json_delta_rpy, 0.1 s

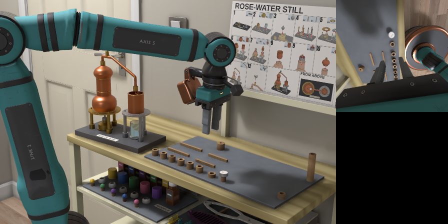R 439 -179 154, -1 6 -100, -97 -26 0, 37. Camera -443 -1133 598, 58 76 -29, 80 -61 0

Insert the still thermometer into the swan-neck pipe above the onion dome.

{"arm": {"position": {"x": 0.4, "y": -9.3, "z": -16.6}, "rotation": {"roll": -0.8, "pitch": 0.3, "yaw": 0.0}}}
